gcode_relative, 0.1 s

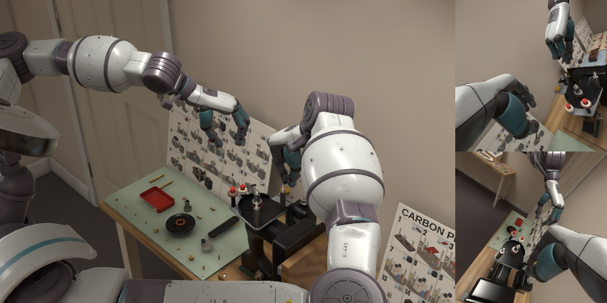R 702 -164 1129, 6 -4 -100, 13 99 -3, 0, tips 21 48 153, 25 68 155, 9 55 85. L 718 71 1126, 14 -11 -98, -79 59 -18, 30, tips 21 -33 153, 34 -83 155, 9 -83 154. Base. Camera -111 -909 1948, 54 63 -56, 74 -67 -4

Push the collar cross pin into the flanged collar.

T1 G91 G1 X1.1 Y21.2 Z-4.5 A0.2 B-1.0 C0.8 S0.0
T2 G91 G1 X-8.4 Y15.8 Z-14.8 A0.8 B1.2 C0.8 S48.5
T2 M100 (thumb) -0.1 3.5 0.0
T2 M100 (index) 0.0 -3.6 0.0
T2 M100 (middle) 0.0 -3.4 0.0
